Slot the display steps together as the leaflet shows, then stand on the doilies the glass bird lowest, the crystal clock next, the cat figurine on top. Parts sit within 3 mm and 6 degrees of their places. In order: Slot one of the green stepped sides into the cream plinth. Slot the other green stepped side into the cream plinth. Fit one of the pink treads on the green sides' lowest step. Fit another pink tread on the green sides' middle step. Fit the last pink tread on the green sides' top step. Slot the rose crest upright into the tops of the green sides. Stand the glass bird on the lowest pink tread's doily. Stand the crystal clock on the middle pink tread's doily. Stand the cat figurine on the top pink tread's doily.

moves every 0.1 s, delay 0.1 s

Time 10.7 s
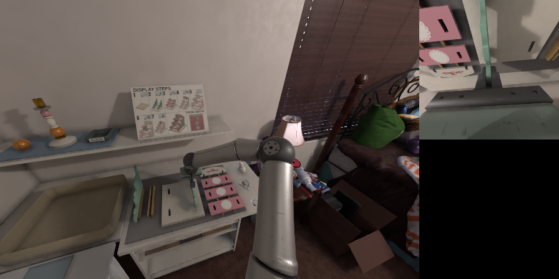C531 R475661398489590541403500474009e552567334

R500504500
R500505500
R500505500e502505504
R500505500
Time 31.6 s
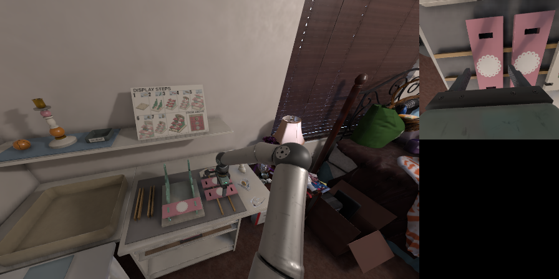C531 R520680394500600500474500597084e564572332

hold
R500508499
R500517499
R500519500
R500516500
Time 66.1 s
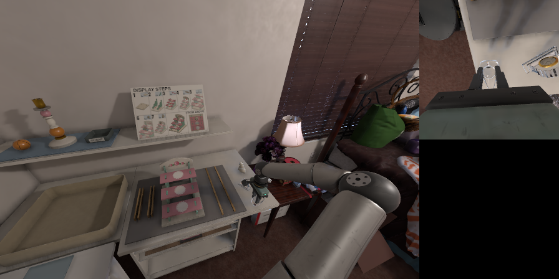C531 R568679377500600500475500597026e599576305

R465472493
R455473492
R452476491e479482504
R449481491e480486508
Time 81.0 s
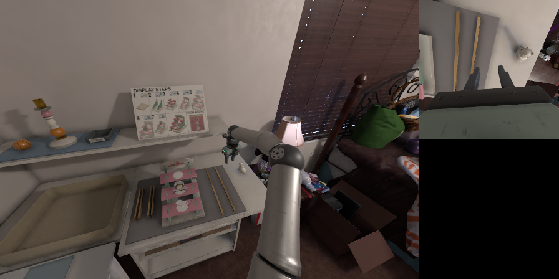C531 R540655430497599512590497544041e564579337

R543520532503526502500
R540520530503525502500
R535518527502522502500
R524516519502515501500
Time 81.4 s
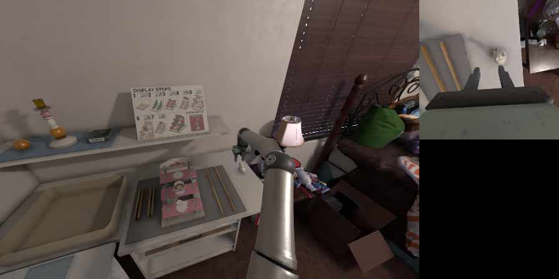C531 R558663444499599516600499508041e563592345

R513515511501508500500
R504508505501503500500
hold
hold
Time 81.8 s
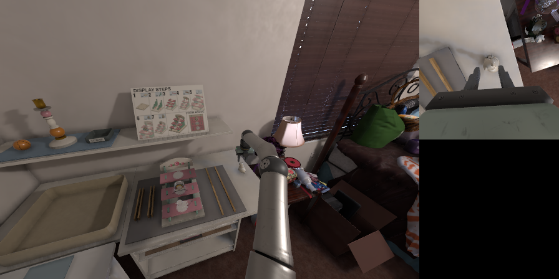C531 R561668447500598517600500500041e562597347

hold
hold
R500504500500500500511
R500509501
R500514502
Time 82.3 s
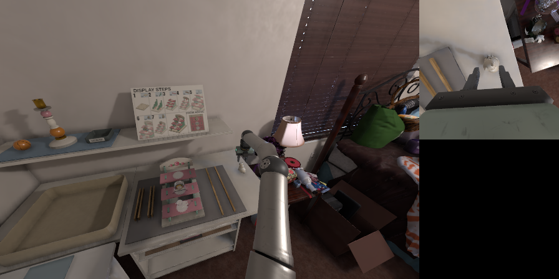C531 R561669447500598518600500500052e562598347

R499517502
R499517502
R500516503
R500509502
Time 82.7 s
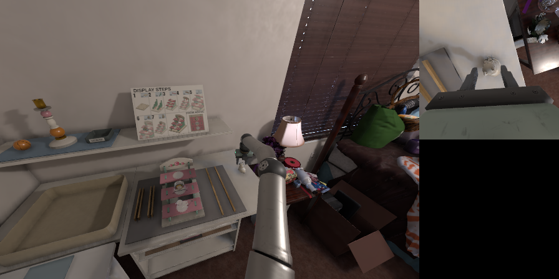C531 R561676448500598517600500500052e562602349

hold
hold
R500501500
hold
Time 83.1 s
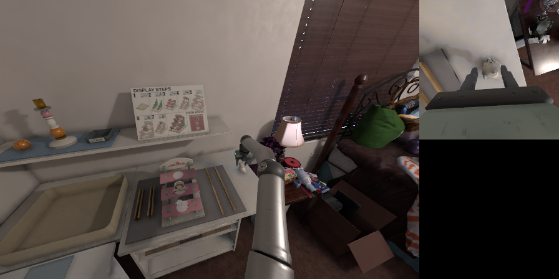C531 R561677448500598517600500500052e562602349

R500500500
R500500500500500500474
hold
hold
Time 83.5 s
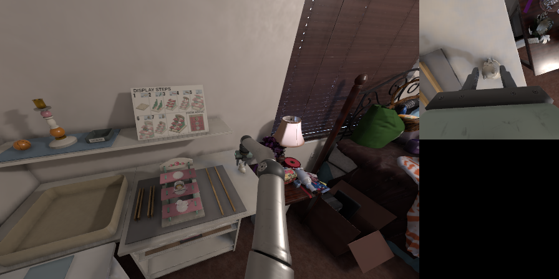C531 R561677448500598517600500500033e562602349

R500500500
hold
R500500500500500500504
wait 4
R499489499e502496499
R496477498500497500500e502489496
R485468492499487499500e501480493
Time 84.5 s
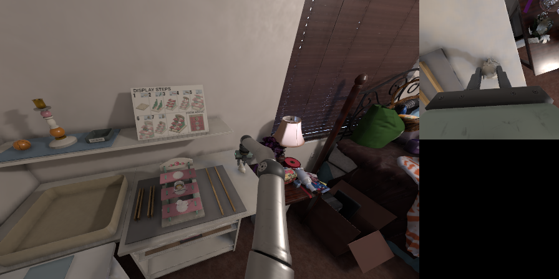C531 R561674448500598517600500501033e562600348

R471466486498477499500
R464465481498471498500
R462465479497469498500
R461465479497469498500
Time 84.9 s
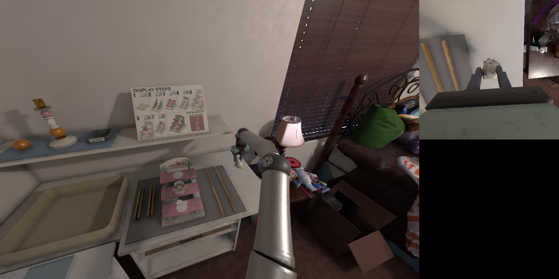C531 R548659441497599514593498536033e561588343

R461465480497468498500
R461465480498468498500
R461466480498469499500e492485494
R460468478497469499500e492488495
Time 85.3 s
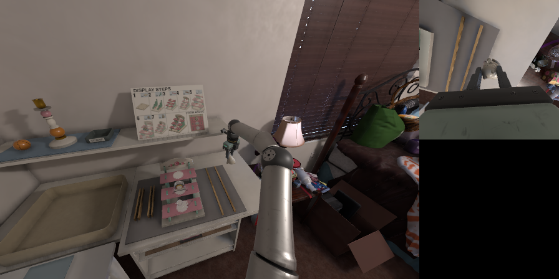C531 R531644432494599509565497576033e558579340

R460472476497468499500
R458476474498468499500
R457480472498468500500
R455483471498468500500
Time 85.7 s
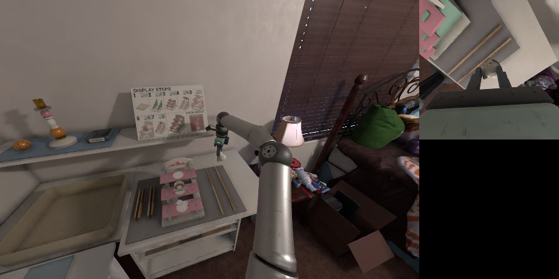C531 R513632421493600502522499598033e553573338

R455485470498469501500e490493498
R455485470498469501500e490495499
R456485471498469501500e487496500
R456487472498469502500e485499502
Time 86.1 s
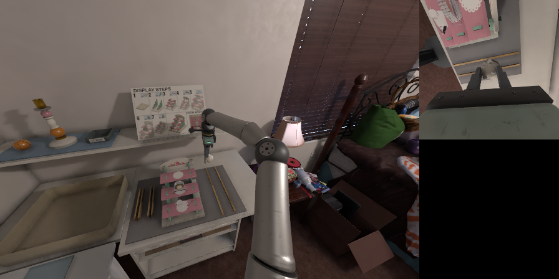C531 R493626408493600496474502596033e548570337

R458492474498468502500e484503505
R461499480498468502500
R463505484498469503500
R466511488498469504500
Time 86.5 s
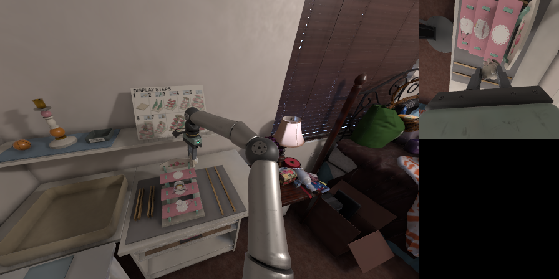C531 R474623398494599490431503573033e540573340

R469515491498469503500
R471516494499471503500
R475516495499475503500
R485517497499485502500e491516509
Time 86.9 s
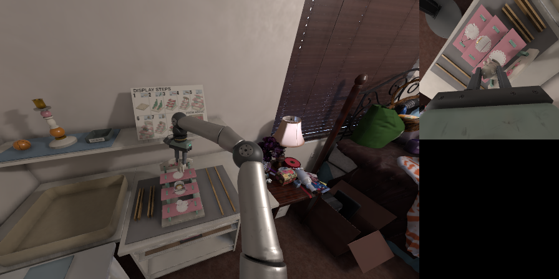C531 R461630394495599484406501535033e532580345

R494518498499494501500
R499511499
hold
hold
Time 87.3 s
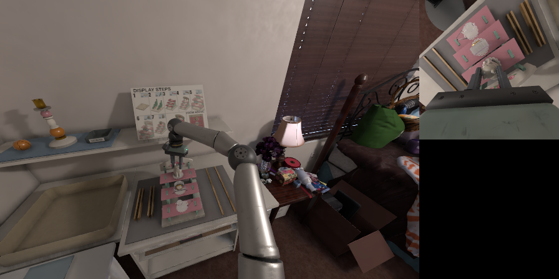C531 R458635394495598483403500525033e531583347

hold
R500500500501499500500
R500502500501498499500
R500504500501498499500
R500505501
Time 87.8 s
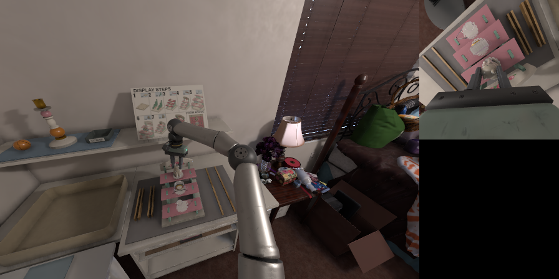C531 R458636394496599484403500524033e531583347

R501504501500499500500
R500503500
hold
hold
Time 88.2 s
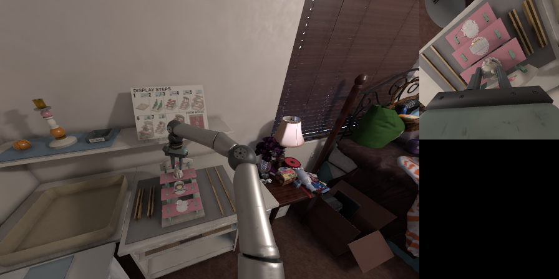C531 R458637394497599484403500523033e531583347

R500501500500500500511
R500500500
hold
hold
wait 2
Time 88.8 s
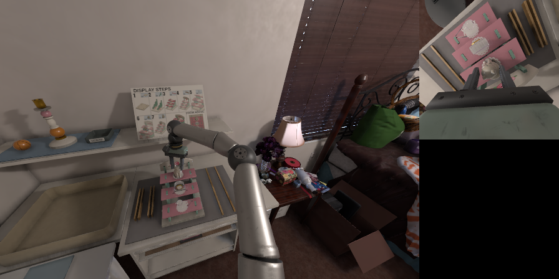C531 R458637394497599484403500522044e531583347

hold
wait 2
R500489502
R501476502
R505466492
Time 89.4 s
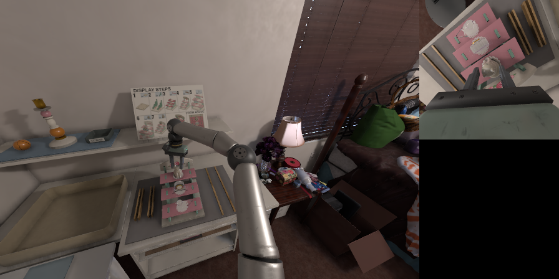C531 R458632394497599484403500523044e530582346

R508462480
R511466470e520477485
R511474465
R510482471
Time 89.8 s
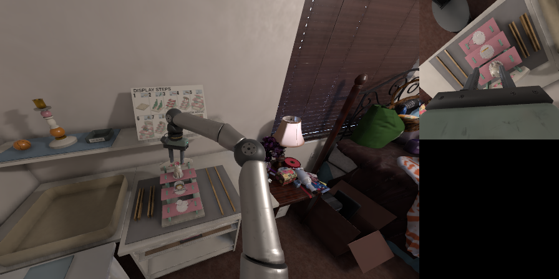C531 R463618383496599484403500523044e538571339

R506488479
R503495490
R501498497
hold
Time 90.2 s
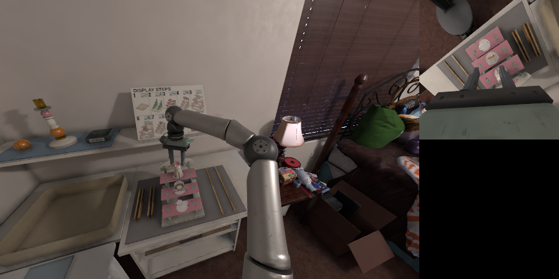C531 R464615377497599484403500523044e541568336

hold
hold
hold
hold
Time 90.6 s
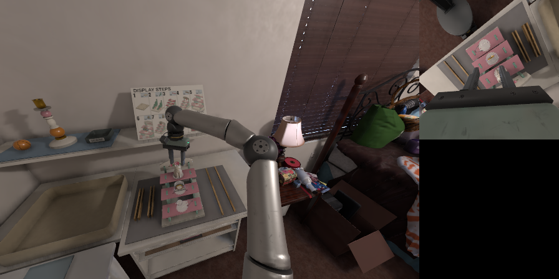C531 R464615377497599484403500523044e541568336

hold
hold
hold
hold
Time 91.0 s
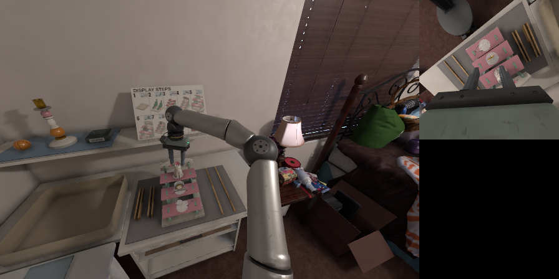C531 R464615377497599484403500523044e541568336

done
